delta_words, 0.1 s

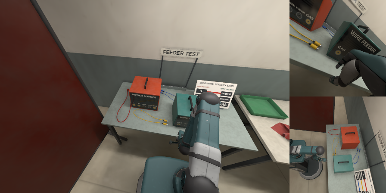R 297 878 329, -1 98 19, 45 -17 88, 19, tips 15 23 124, 15 70 125, 6 44 74. Base. Camera 1749, 0 73 68, 100 0 0

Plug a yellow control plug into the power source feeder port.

R left 18 up 19 away 13 tipnear 2 ccw 3 tipleft 1 close 1t500500499i500500500m500500500
